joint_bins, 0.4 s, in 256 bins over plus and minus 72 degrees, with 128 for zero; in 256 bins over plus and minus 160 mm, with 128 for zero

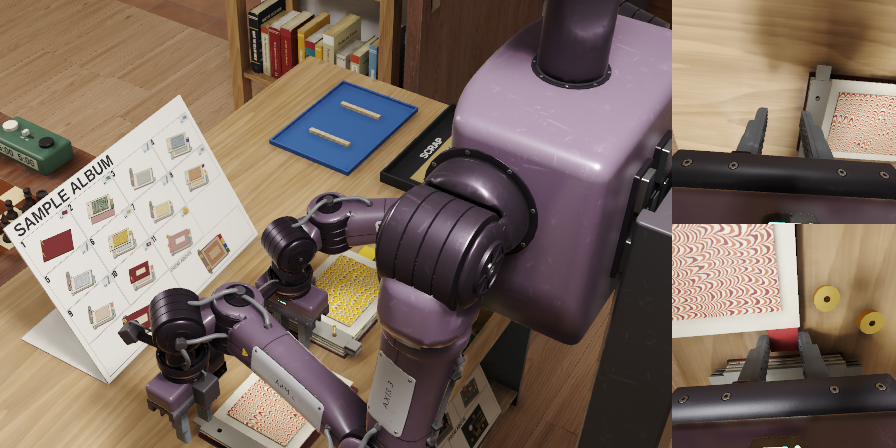R joints 13 -2 -30 72 -35 -83 -26, 435 -2 31, 0 -1 -100, 100 0 0, 31. L joints 0 10 -14 97 62 -101 133, 419 255 98, -1 0 -100, 0 -100 0, 35. Torso joints 927. Base. Camera -228 842 1204, 43 -62 -65, -83 -56 0

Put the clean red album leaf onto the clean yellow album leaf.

122 125 144 143 119 114 122 0 128 128 128 128 128 128 128 81 128 128 128 128
